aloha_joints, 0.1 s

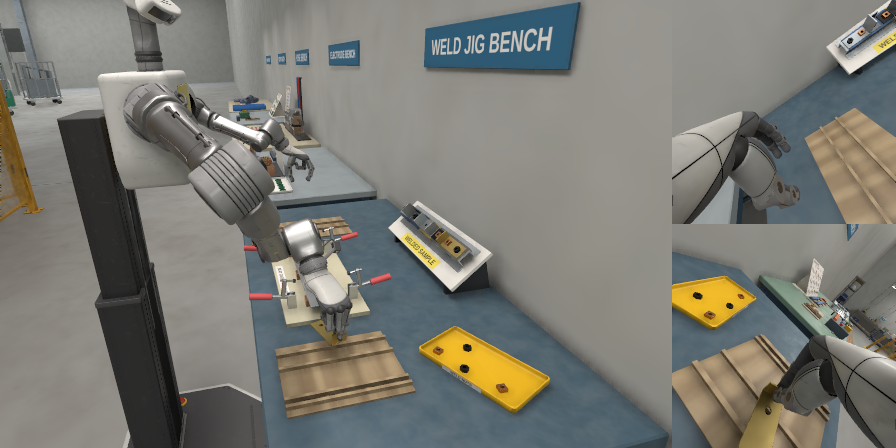R joints 41 76 -97 126 22 -88 156, 422 -455 73, 1 -5 -100, 32 -95 5, 0, tips 17 44 134, 18 56 136, 7 49 67, -11 47 60. L joints -9 82 -20 122 35 -45 57, 493 500 186, 0 0 -100, -100 -8 0, 50, tips 13 -18 134, 26 -83 136, 7 -84 136, -11 -44 71. Torso joints 914. Base. Camera 247 -1246 649, 21 91 -36, 97 -23 -3
[-0.153, 1.425, -0.349, 2.132, 0.607, -0.793, 0.992, 0.48, 0.013, -0.018, 0.134, 0.026, -0.083, 0.136, 0.007, -0.084, 0.136, -0.011, -0.044, 0.071, 0.716, 1.319, -1.698, 2.193, 0.389, -1.533, 2.715, 0.00, 0.017, 0.044, 0.134, 0.018, 0.056, 0.136, 0.007, 0.049, 0.067, -0.011, 0.047, 0.060, 0.914, 0.000, 0.000, 0.000]

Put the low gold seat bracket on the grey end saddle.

[-0.154, 1.426, -0.348, 2.132, 0.607, -0.793, 0.992, 0.48, 0.013, -0.018, 0.134, 0.026, -0.083, 0.136, 0.007, -0.084, 0.136, -0.010, -0.043, 0.071, 0.739, 1.331, -1.750, 2.215, 0.225, -1.443, 2.564, 0.00, 0.022, 0.084, 0.111, 0.027, 0.013, 0.109, 0.007, 0.048, 0.068, -0.012, 0.047, 0.060, 0.914, 0.000, 0.000, 0.000]
